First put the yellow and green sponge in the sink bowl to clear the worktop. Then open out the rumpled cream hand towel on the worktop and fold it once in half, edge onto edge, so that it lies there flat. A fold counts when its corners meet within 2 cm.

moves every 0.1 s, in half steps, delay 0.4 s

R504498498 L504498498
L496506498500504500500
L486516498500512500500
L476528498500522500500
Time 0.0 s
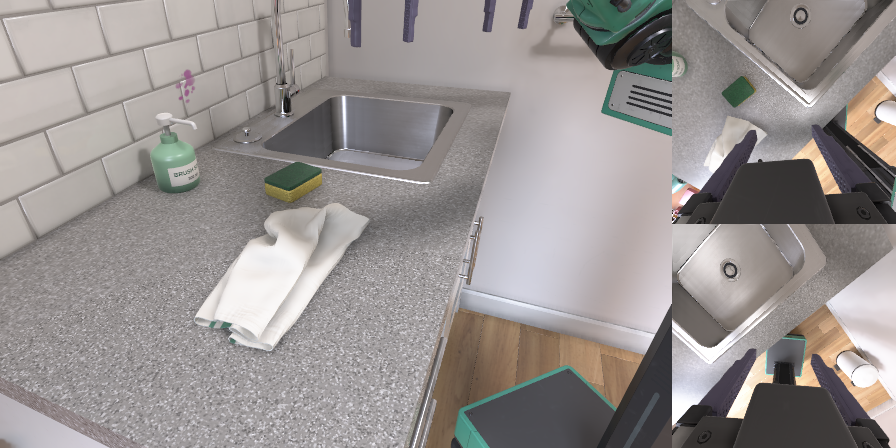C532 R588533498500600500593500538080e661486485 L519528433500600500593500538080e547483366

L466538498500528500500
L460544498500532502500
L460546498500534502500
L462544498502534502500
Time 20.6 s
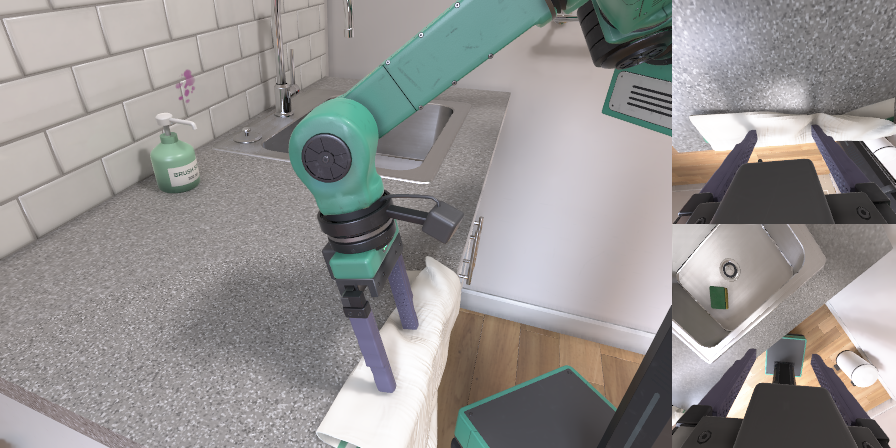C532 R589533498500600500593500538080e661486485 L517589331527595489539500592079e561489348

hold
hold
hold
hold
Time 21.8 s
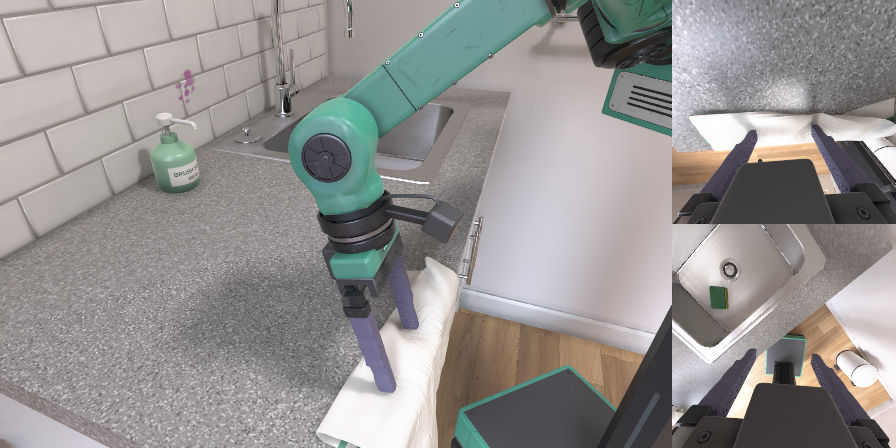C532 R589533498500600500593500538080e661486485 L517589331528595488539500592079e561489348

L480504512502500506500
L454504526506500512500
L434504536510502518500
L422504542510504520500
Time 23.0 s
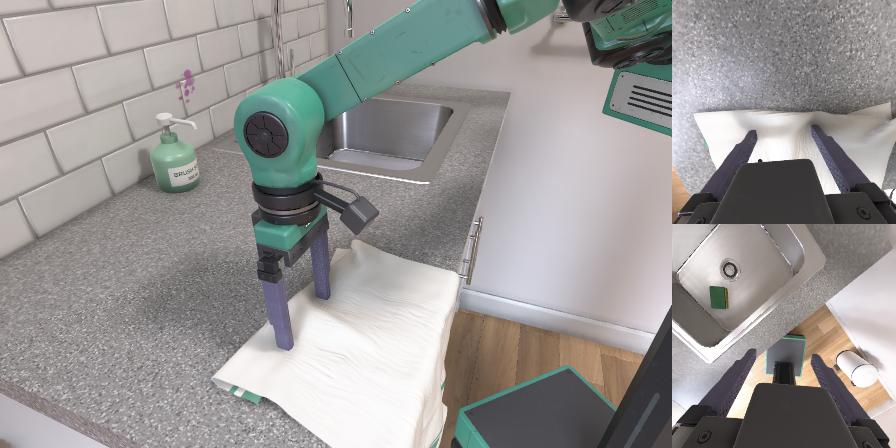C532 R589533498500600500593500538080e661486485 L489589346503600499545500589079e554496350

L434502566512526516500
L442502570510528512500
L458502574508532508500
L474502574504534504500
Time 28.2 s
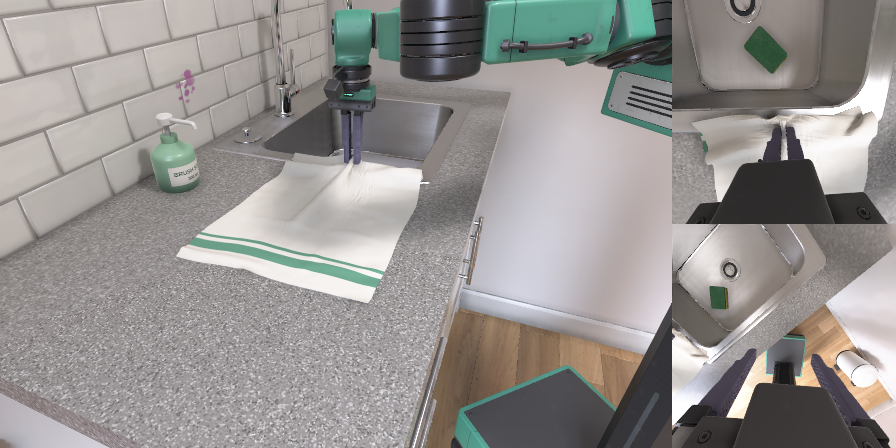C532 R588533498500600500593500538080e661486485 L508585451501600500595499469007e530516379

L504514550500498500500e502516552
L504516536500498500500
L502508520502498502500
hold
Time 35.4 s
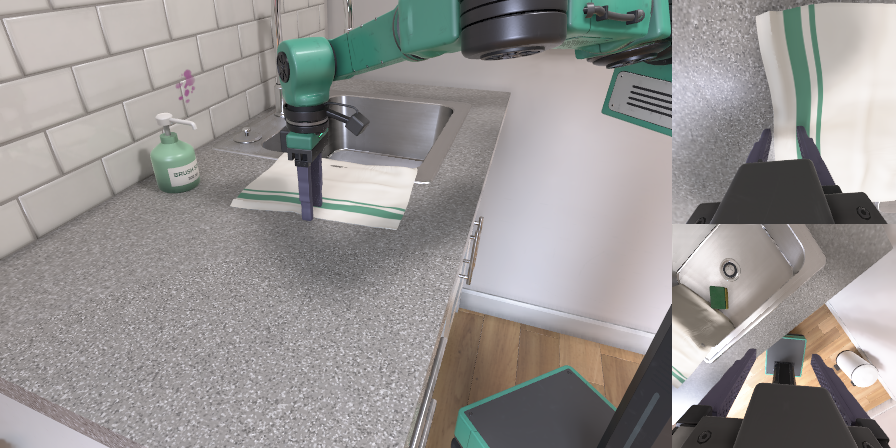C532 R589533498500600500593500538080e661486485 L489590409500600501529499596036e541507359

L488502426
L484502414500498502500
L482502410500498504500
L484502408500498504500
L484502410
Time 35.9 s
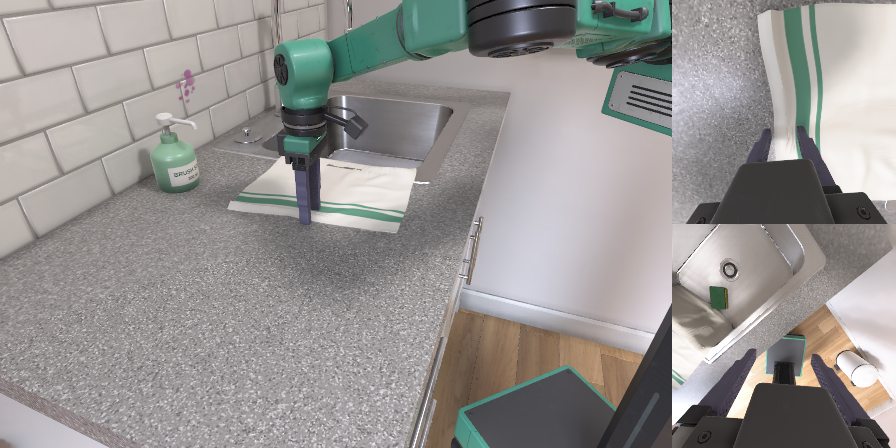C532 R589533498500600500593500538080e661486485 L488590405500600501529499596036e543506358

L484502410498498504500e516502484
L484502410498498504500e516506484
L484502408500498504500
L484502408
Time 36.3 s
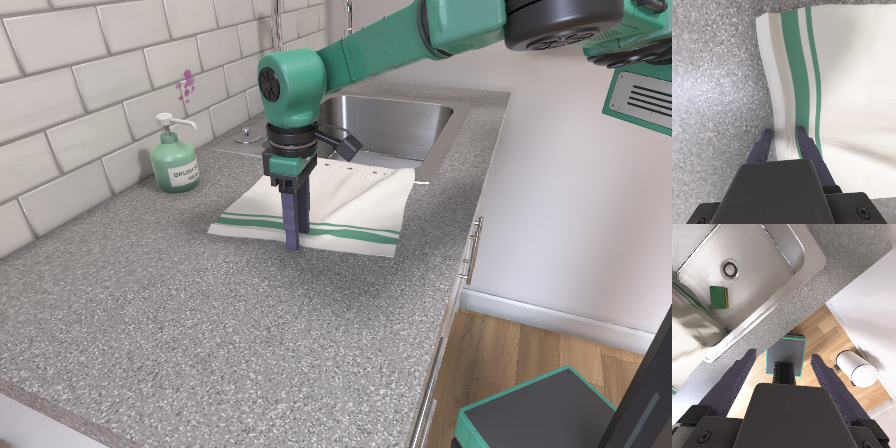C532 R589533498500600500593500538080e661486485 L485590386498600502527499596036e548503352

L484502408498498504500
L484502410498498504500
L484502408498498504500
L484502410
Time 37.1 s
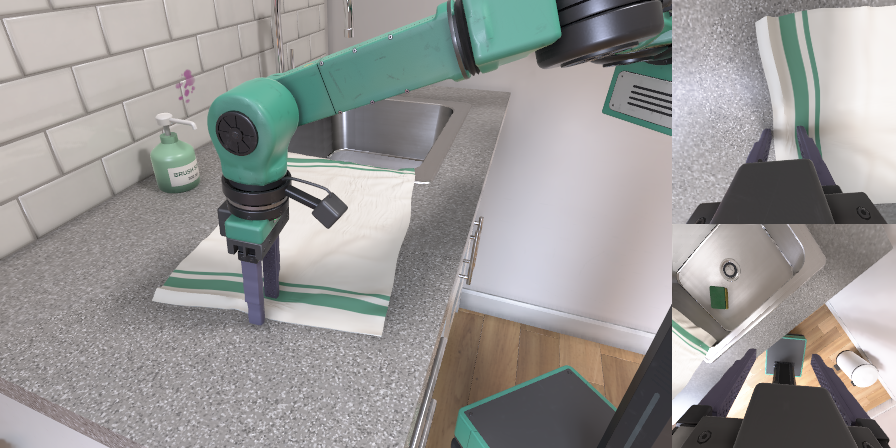C532 R589533498500600500593500538080e661486485 L477590349493600503525499597036e552506348

hold
L502502494
hold
L502502496500500500488
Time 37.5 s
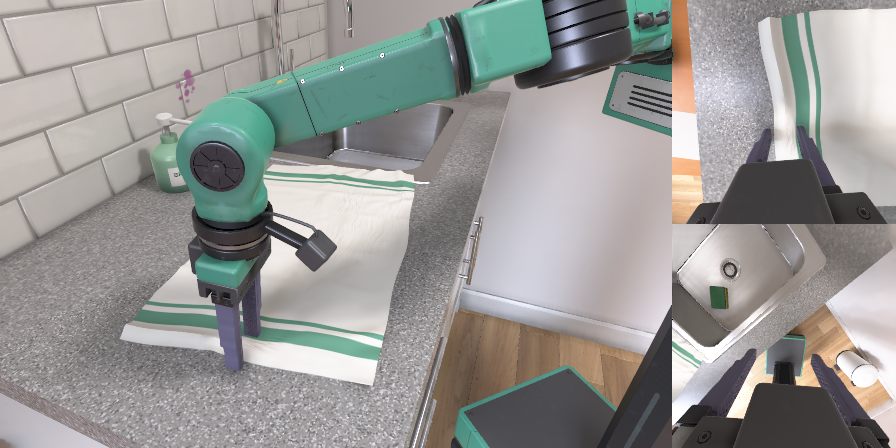C532 R589533498500600500593500538080e661486485 L474590333492600503524499597036e549511350

L502502500
L504504504500500502476
L504504504
L504504504498500500494
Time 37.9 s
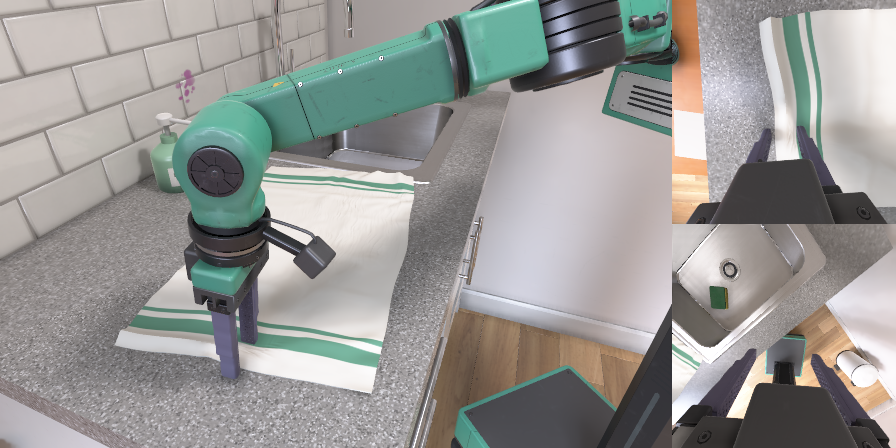C532 R589533498500600500593500538080e661486485 L474590332491600503524499597036e548511351

L504504508500500498494
L506500510
L508486524500500496500
L512470538498500490500
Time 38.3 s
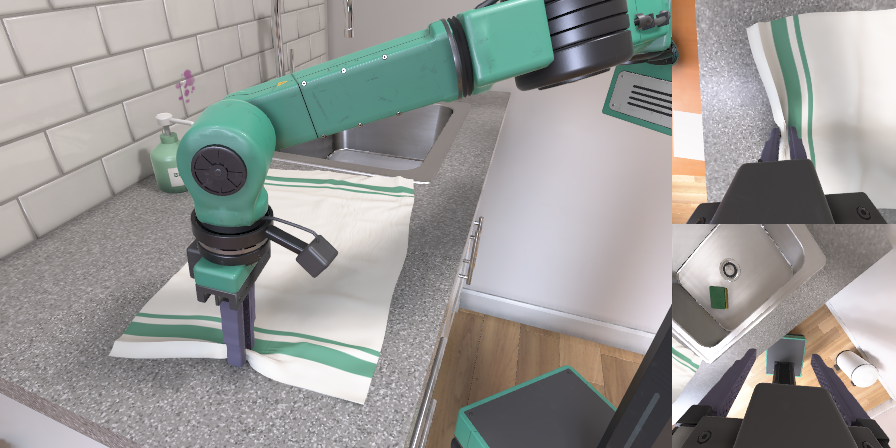C532 R589533498500600500593500538080e661486485 L474590333490599503524499597005e549511350

L520458556496500488500
L524452572498500490500
L526456582500500494500
L526464586500500496500
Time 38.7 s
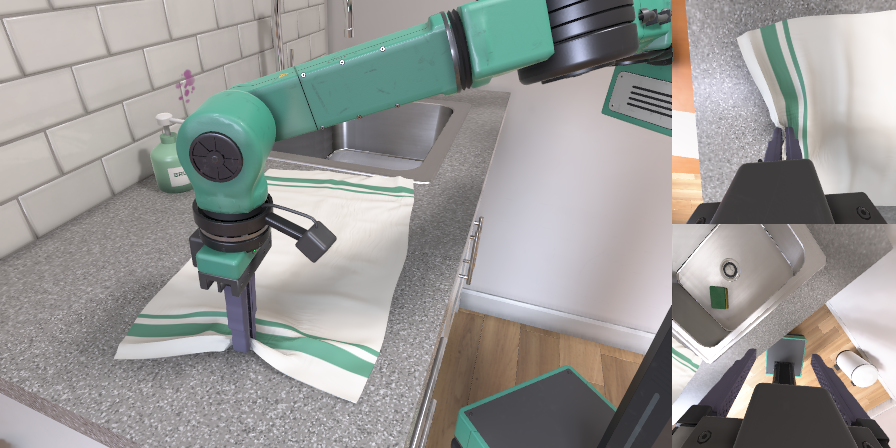C532 R588533498500600500593500538080e661486485 L475588337493600502524499597004e550509350

L524474586498500498500
L524480588496500500500
L524484588494500502500
L526488588492500502500
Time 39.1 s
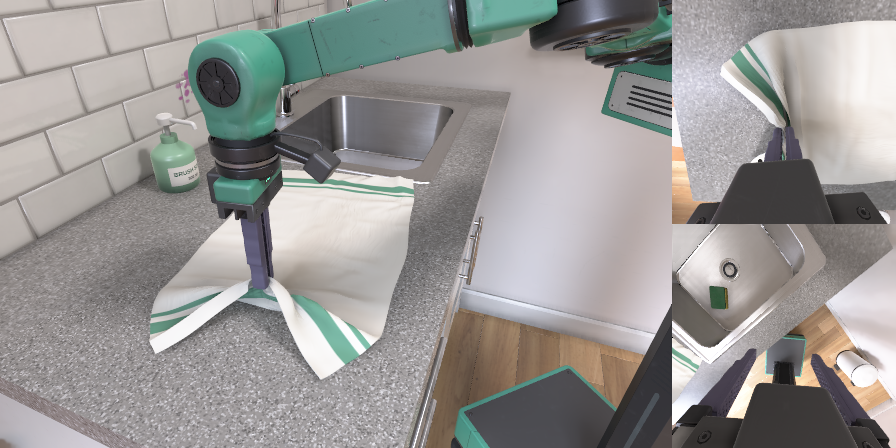C532 R589533498500600500593500538080e661486485 L479578354499600500524500597004e552503349

L526492588492500502500e484500514
L524494586490500502500
L524494586488500504500
L524496586486500504500
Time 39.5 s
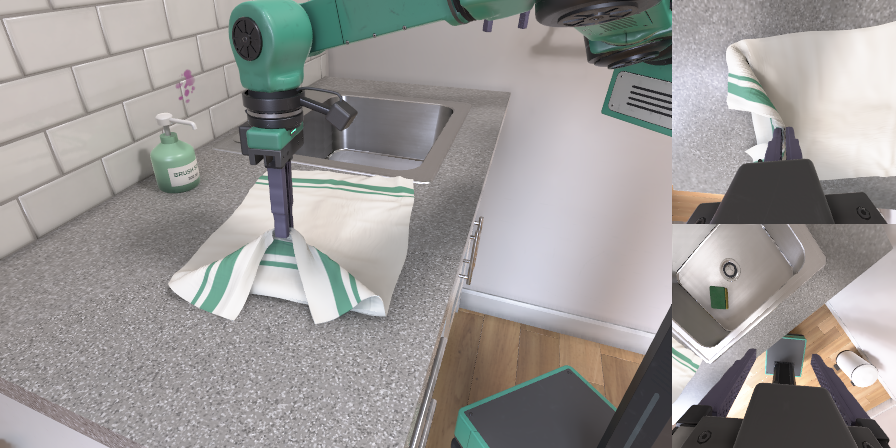C532 R588533498500600500593500538080e661486485 L484575373499600495524505597004e553498350

L524498588486500504500
L526498588486500504500
L526498586486500504500
L524498586486500504500
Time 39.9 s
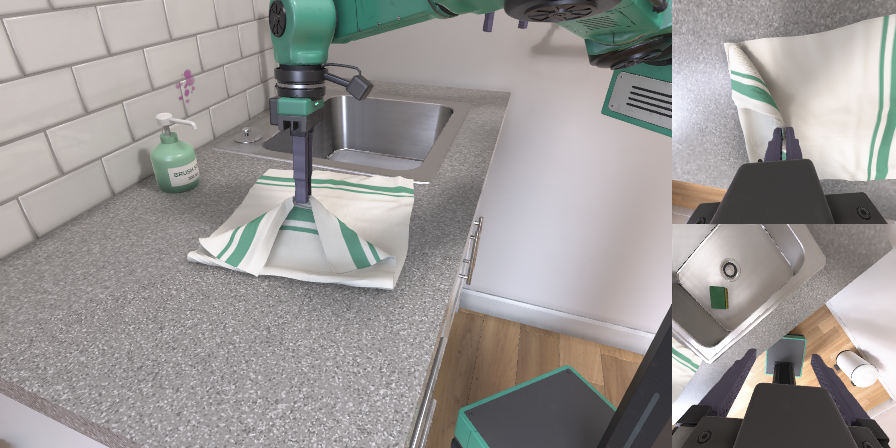C532 R588533498500600500593500538080e661486485 L488573393496599486524515596004e549498354

L524498586486500502500
L524498582486500502500
L520498566488500504500
L516498548492500504500
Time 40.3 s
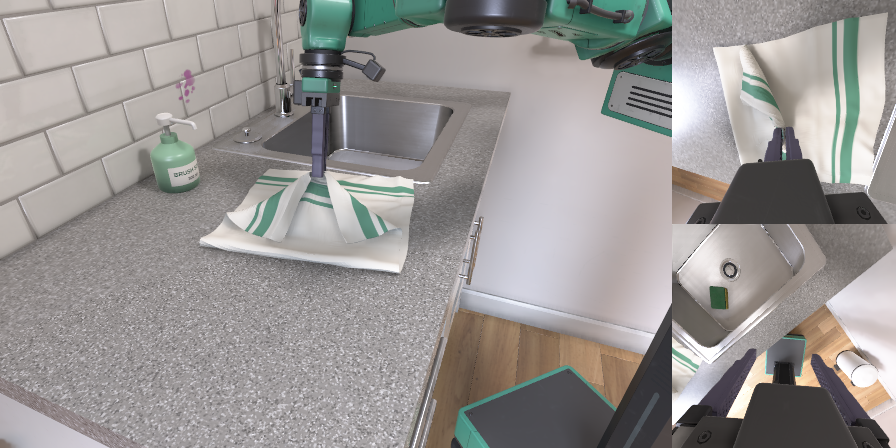C532 R589533498500600500593500538080e661486485 L493573412494596474523527594004e539503364

L510498526
hold
hold
hold
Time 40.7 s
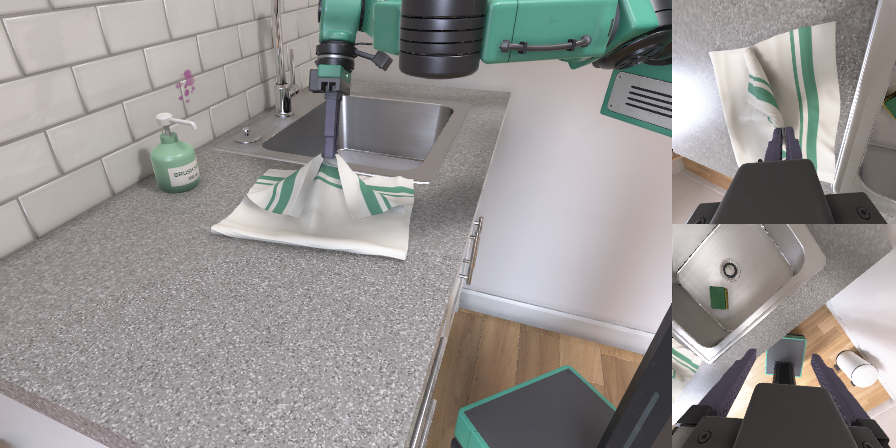C532 R588533498500600500593500538080e661486485 L497573429492593465522536590004e530515379

hold
hold
hold
L502498500
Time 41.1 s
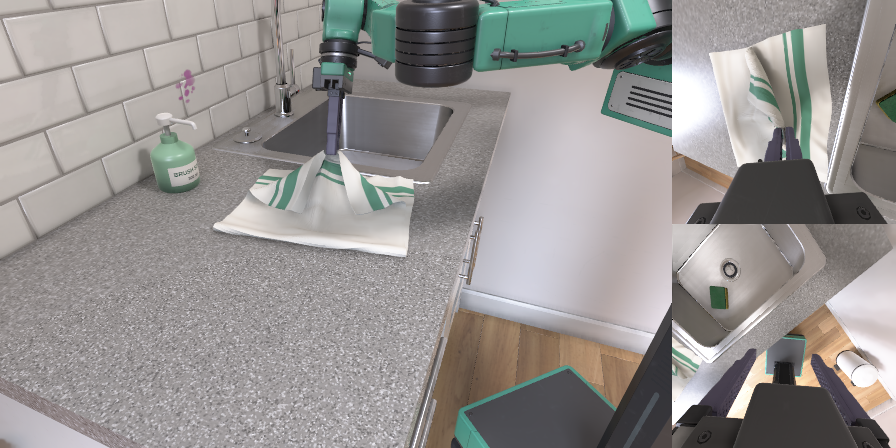C532 R589533498500600500593500538080e661486485 L498573431491593464522537590004e529518382

hold
hold
hold
L508500512
L514504524498500500500
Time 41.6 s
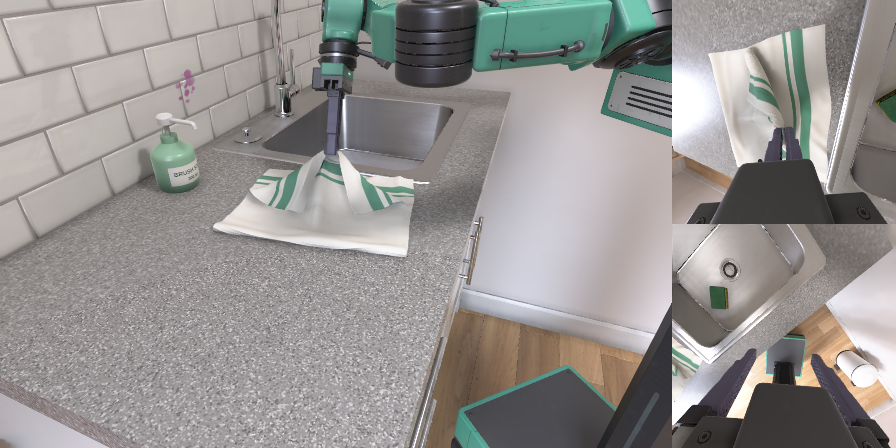C532 R589533498500600500593500538080e661486485 L498573431491593464522537590004e529518382

L514516524492500502500
L510530520486500504500
L506540518484500506500e500528544
L506540518486500504500e500516544
L506534516492500504500e502518534
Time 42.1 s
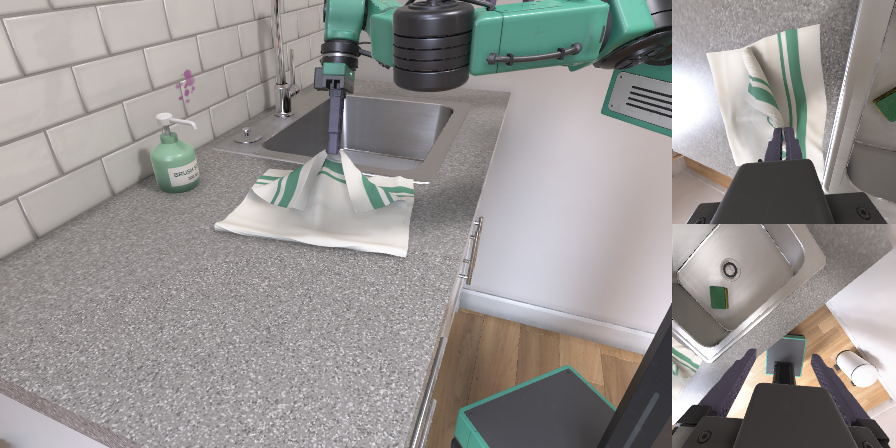C532 R589533498500600500593500538080e661486485 L499574434491593463522538590004e529521385

L506528512496500502500e504518522
L506516504498500500495
hold
hold
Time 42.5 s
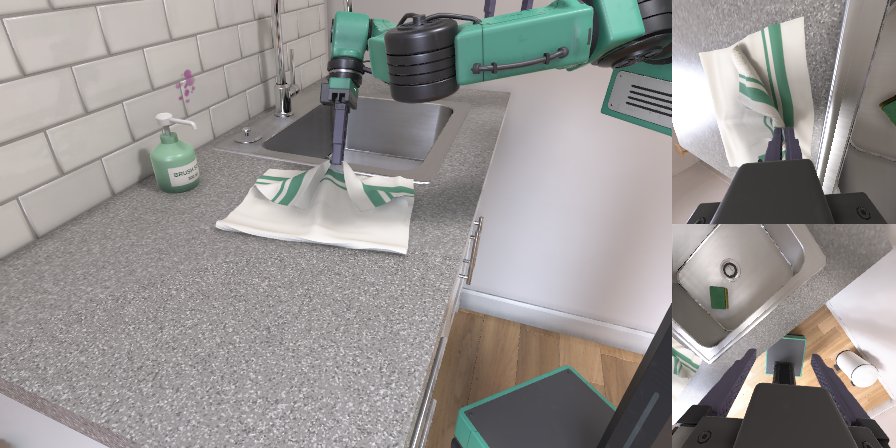C532 R588533498500600500593500538080e661486485 L500582438489588453521548585004e529526395

L502498500
hold
hold
hold
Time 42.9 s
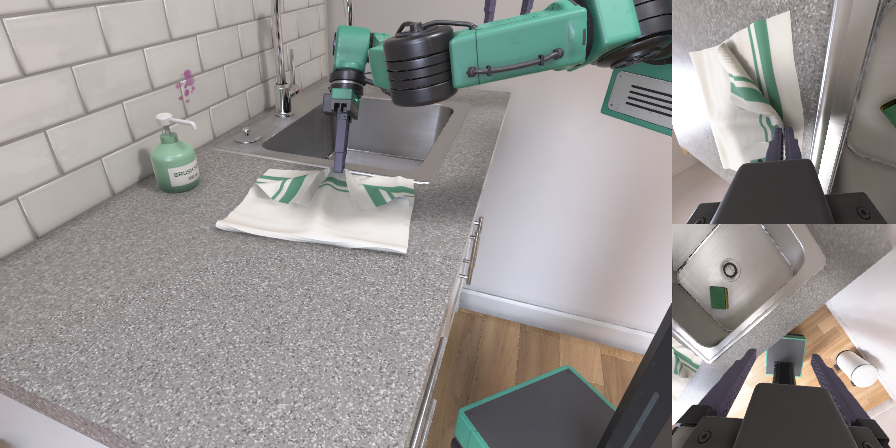C532 R588533498500600500593500538080e661486485 L501586440489587451521550584002e529529398

hold
hold
L504496496
hold
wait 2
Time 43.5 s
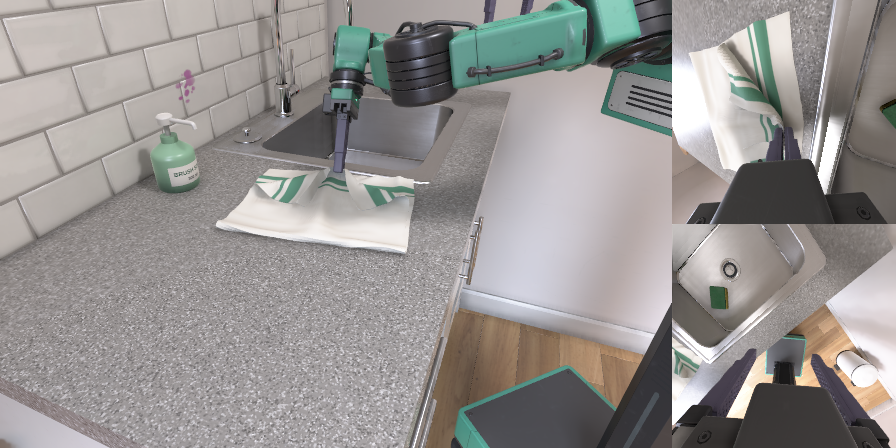C532 R588533498500600500593500538080e661486485 L501586440489587451521550584002e529529398

L502496500500500502534
hold
L504494498
L504490498
L502470498e496480502
L502450498502502498500e494462496
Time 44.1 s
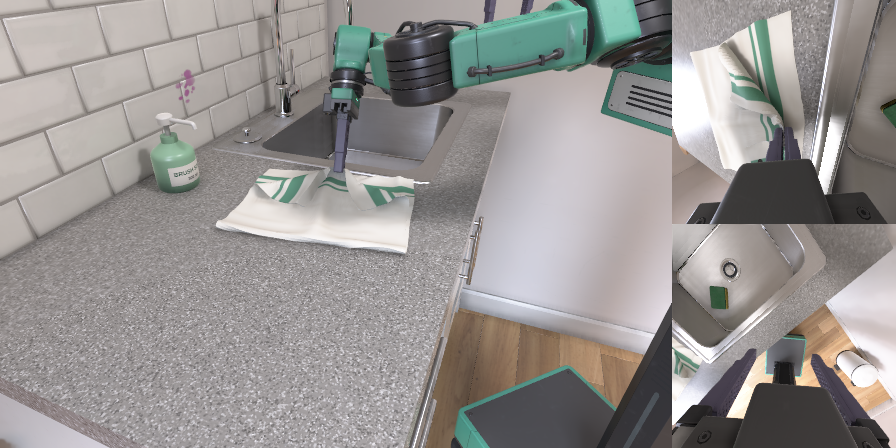C532 R588533498500600500593500538080e661486485 L501586440488587451520550584002e529528397

L500452486502510496500e496464480
L496464474504518494506
L494478470504526492500
L494490470506530490510
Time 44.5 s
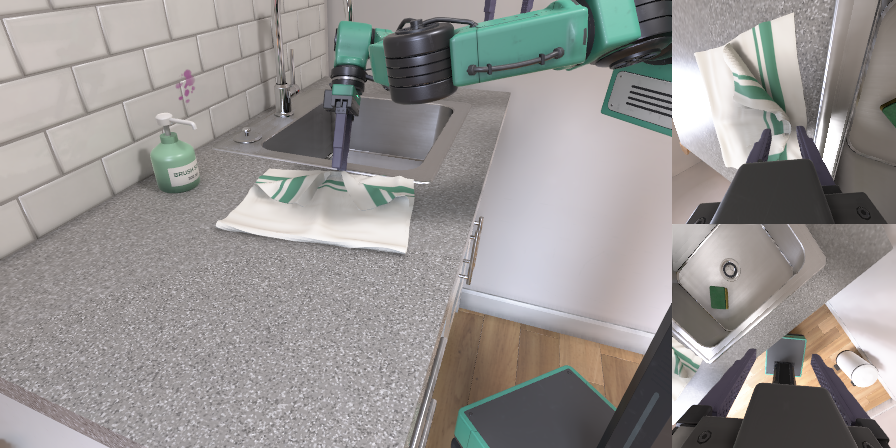C532 R588533498500600500593500538080e661486485 L501583440488587451520550584036e529526397

L494500468506532488500
L492502466506532488503
L492502466506532490500
L494502464506532490504
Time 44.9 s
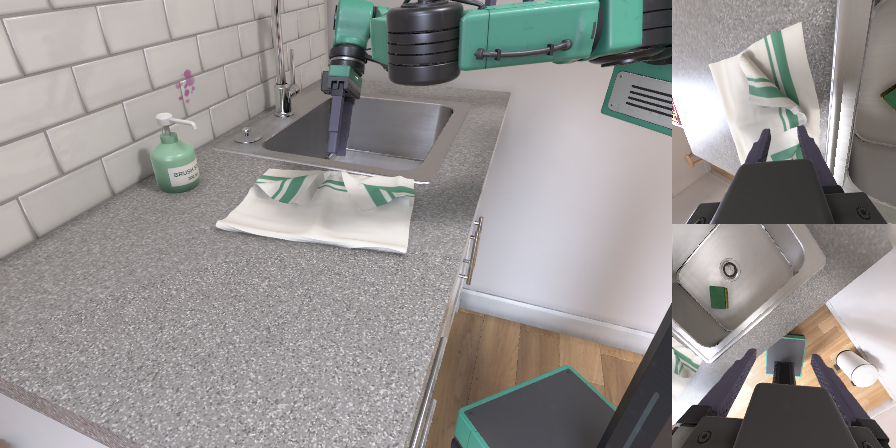C532 R589533498500600500593500538080e661486485 L500575436486589456533546582042e528520390

L494502464506532490500
L494502466506532490504
L494502466506532490500
L494502466506534490503
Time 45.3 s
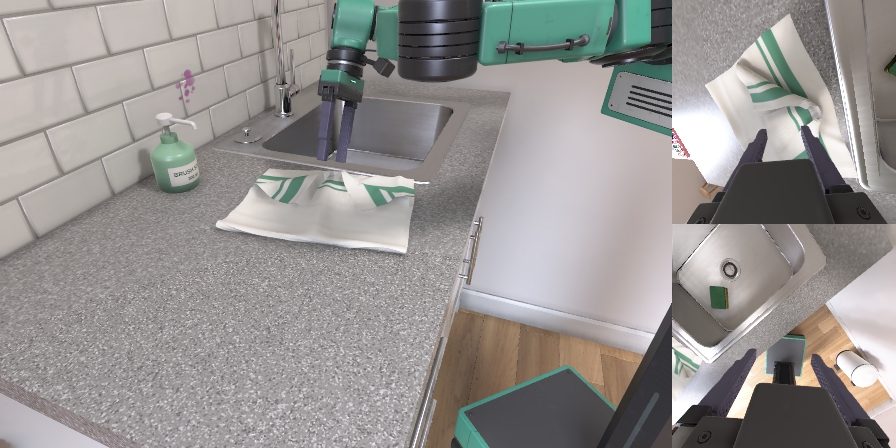C532 R588533498500600500593500538080e661486485 L497576429483592464557539573049e530516379

L494502466506534488500
L494502464506532488504
L494502466508532490500
L494502466508532490503
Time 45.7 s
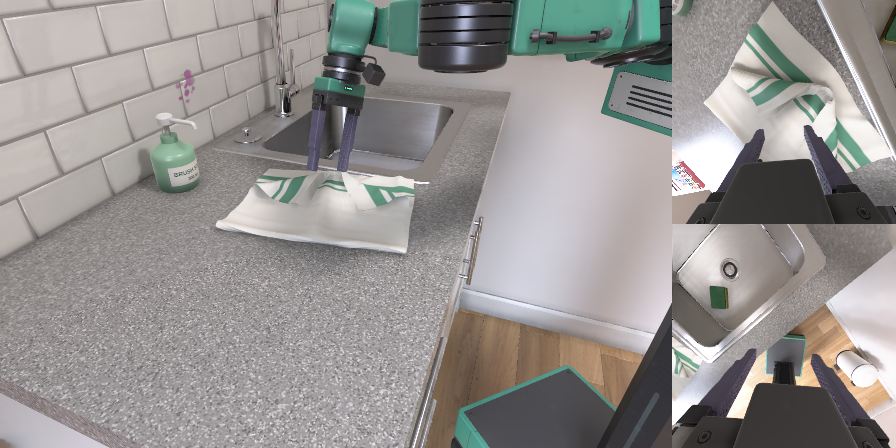C532 R589533498500600500593500538080e661486485 L495577421483595473576530558057e535512369

L494502464506532490500e522498472
L496502464506534490504
L496502466506534490500
L496502466506532490504
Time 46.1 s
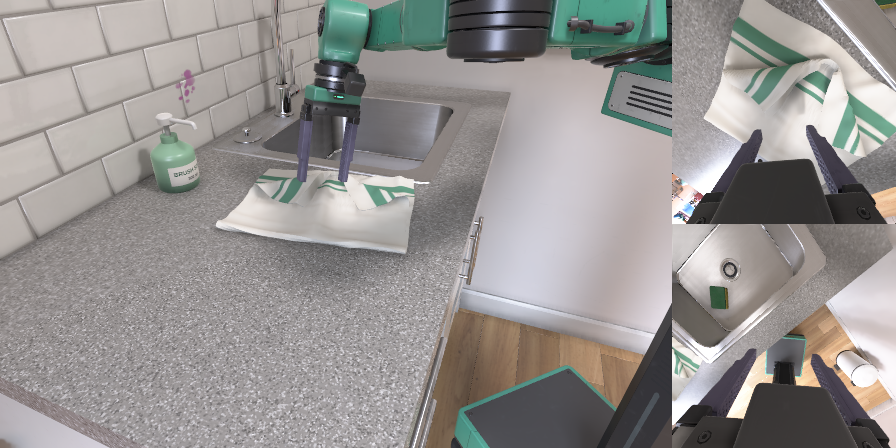C532 R588533498500600500593500538080e661486485 L494578414485597482590521538064e540508361

L494500466506532490500
L496500464506532490503
L496502466506532490500
L496502466506530490500
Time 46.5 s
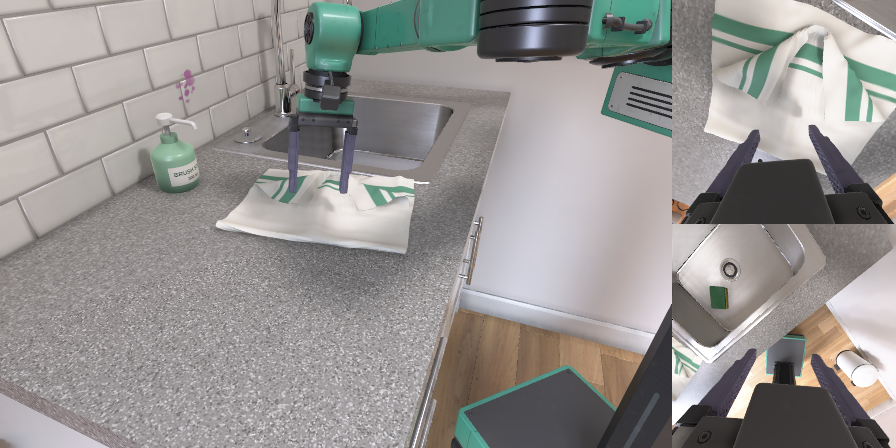C532 R588533498500600500593500538080e661486485 L492579406490599490598512514071e545507355

L498500472504526492500
L500500480504518494500
L502498490502510498500
hold
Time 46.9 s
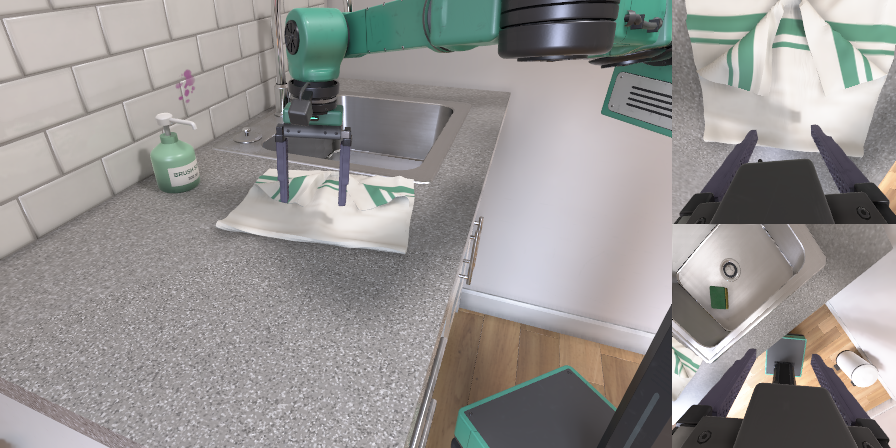C532 R589533498500600500593500538080e661486485 L491580399496600497599504490078e548506352

hold
hold
L504520498
L504540498
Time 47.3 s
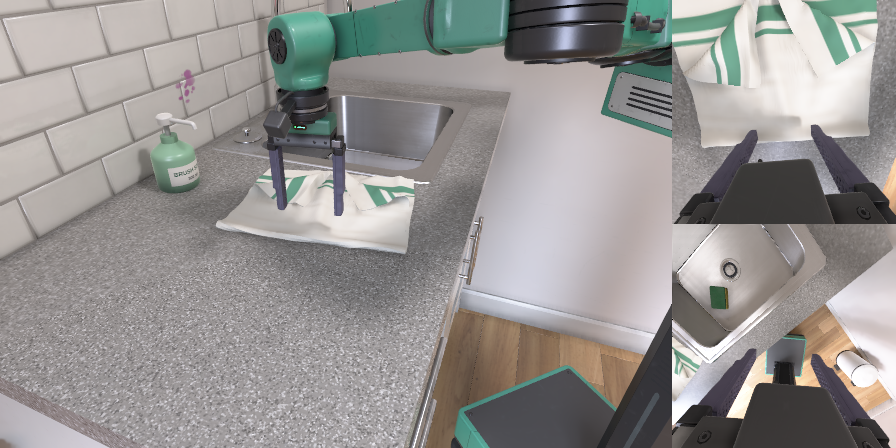C532 R588533498500600500593500538080e661486485 L490580394501600500597499476078e549506351

L504538500
L504528500500500500500
L502518498500502500500
L500512496500506500500
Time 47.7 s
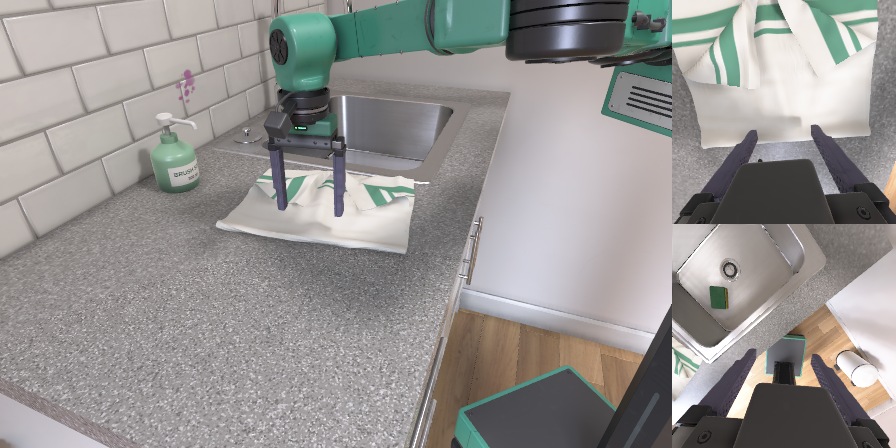C532 R589533498500600500593500538080e661486485 L490582394500600500597500476078e549506351

L496504492500514500500
L492502484500524500500
L488502480500532500500
L488502480500536500500e500510498
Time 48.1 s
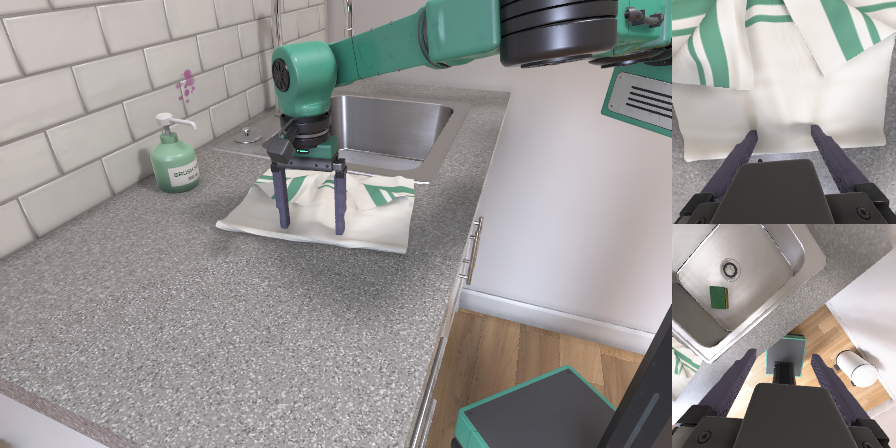C532 R588533498500600500593500538080e661486485 L490589394501600500597499475078e548507352

L488502480500536500500
L488502480500536500500
L488502480498536500500
L488502482498536500500
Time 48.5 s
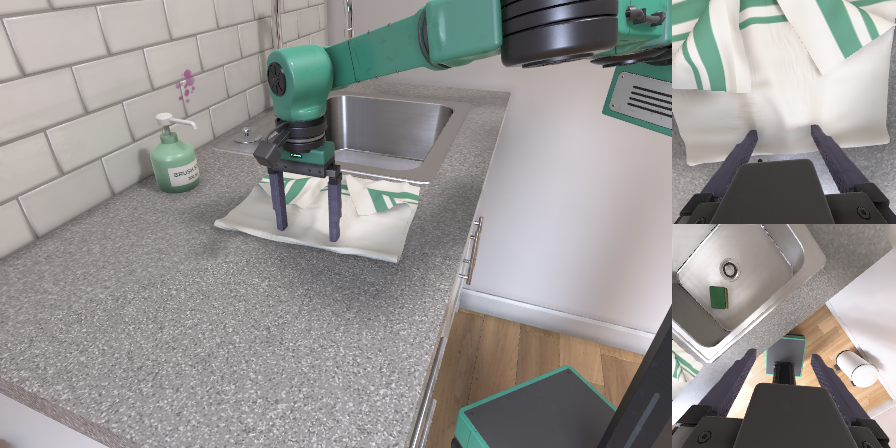C532 R589533498500600500593500538080e661486485 L488589392500600500591500459078e547507352

L488502484500536500500
L490502484500536500500
L492502486500536500500
L494502488498536500500
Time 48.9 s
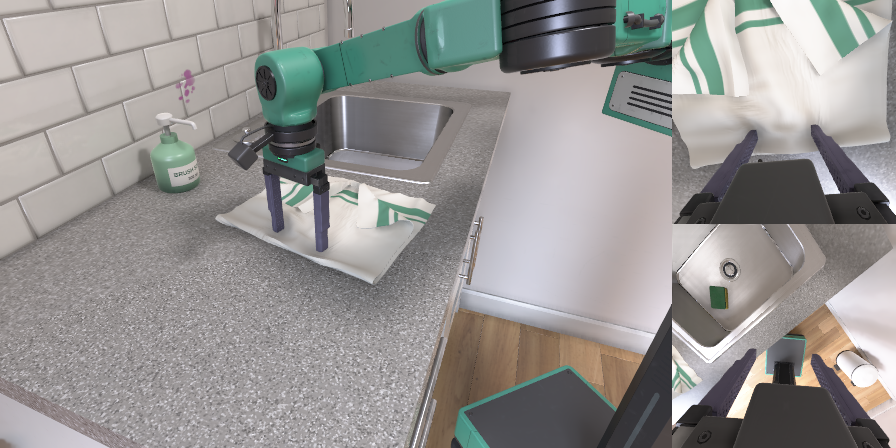C532 R589533498500600500593500538080e661486485 L485589388500600500577500436078e547508352

L496502488498536500500
L496502490500536500500
L496502492500536500500
L498502494500538500500
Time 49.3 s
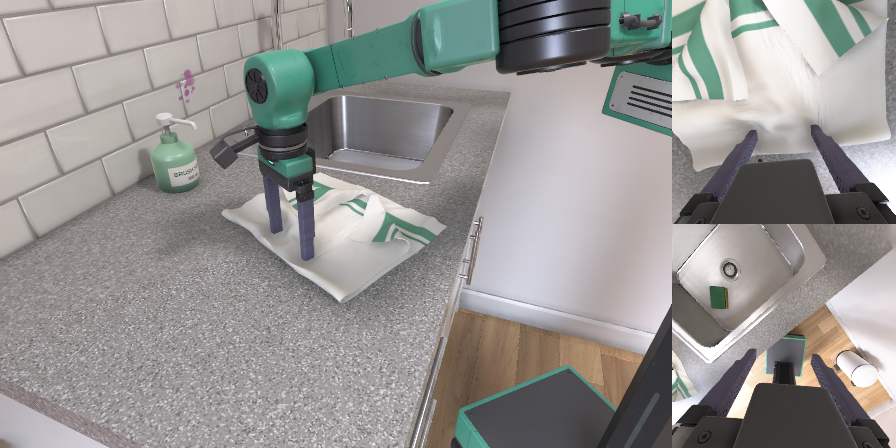C532 R589533498500600500593500538080e661486485 L482589385500600500557500418078e547509352

L502502492500538500500
L508502492498536500500
L516502490498536500500
L524502488500536498500e518502484
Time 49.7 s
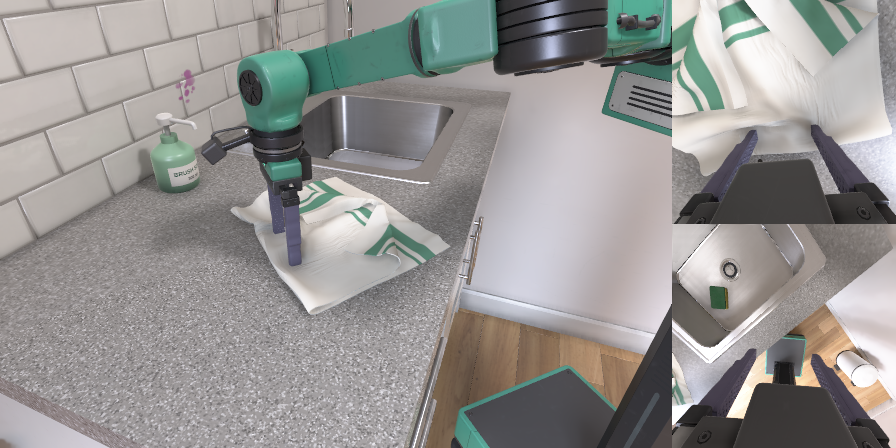C532 R589533498500600500593500538080e661486485 L481589383500600500533500406078e546509353

L538502484500536498500
L552502482500536500500
L570502478500534500500
L582502474498530498500
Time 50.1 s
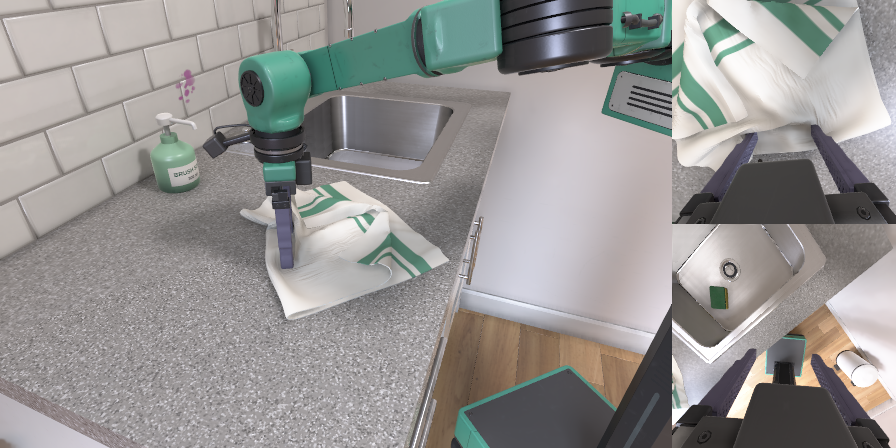C532 R589533498500600500593500538080e661486485 L482589382499600500506500400078e548508352

L588502472498526494500
L590502472498520492500
L592502472494516486500e550486480
L592500472492514480500e532464496
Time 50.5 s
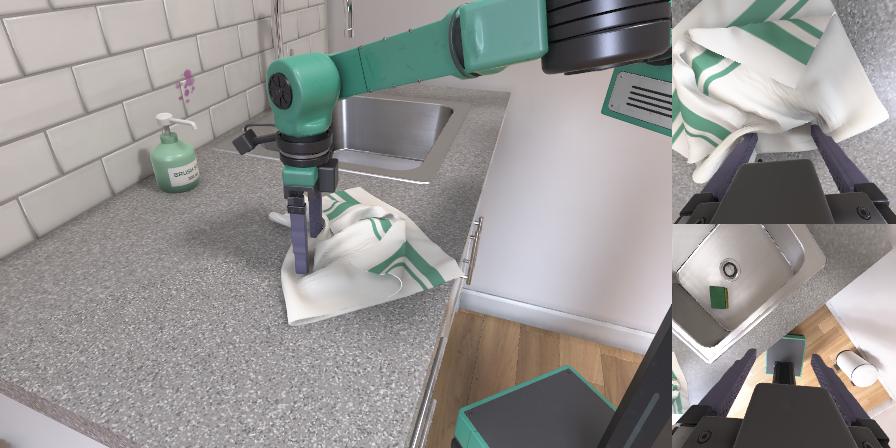C532 R588533498500600500593500538080e661486485 L492589379499600500480500402078e556507345

L592500472490508474500e506432520
L590500474488502470500e490428532
L576500478488500472500e484452528
L556500482490502478500
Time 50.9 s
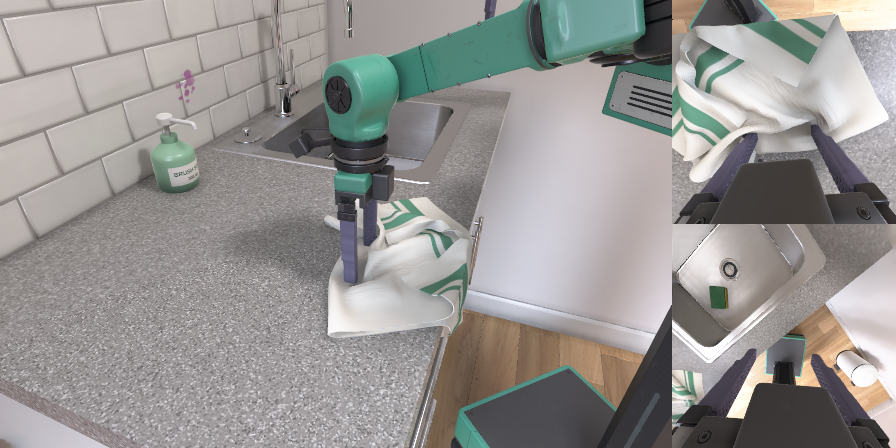C532 R589533498500600500593500538080e661486485 L511589373504600498465499406078e569502340

L534500488494502486500
hold
hold
hold
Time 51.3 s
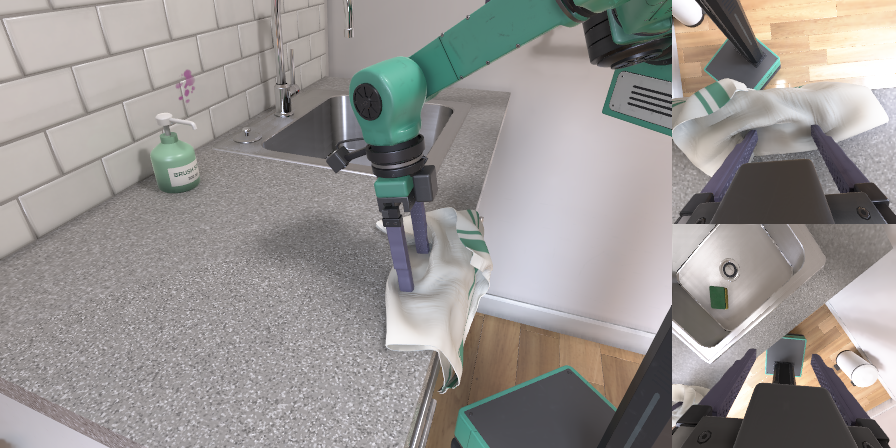C532 R589533498500600500593500538080e661486485 L528589368522597490462500408078e570489344

L504502500
hold
hold
hold
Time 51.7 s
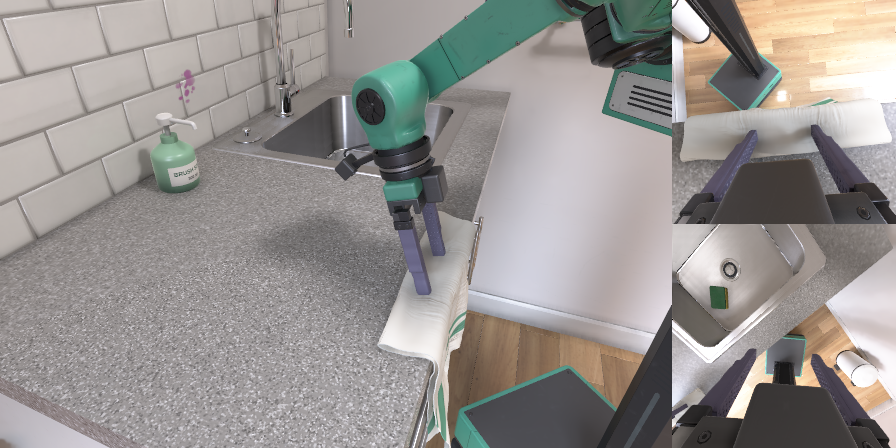C532 R589533498500600500593500538080e661486485 L532589367528595488461500408078e569488345

hold
hold
hold
hold
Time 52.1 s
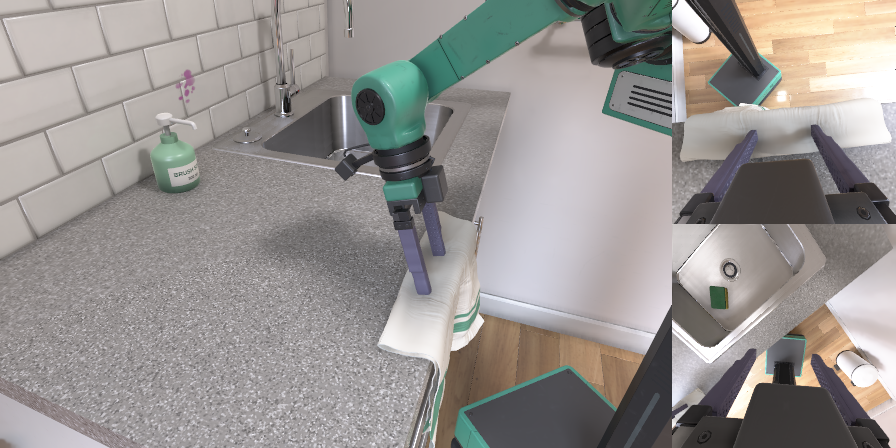C532 R589533498500600500593500538080e661486485 L532589367528595488461500408078e569488345

hold
hold
hold
hold
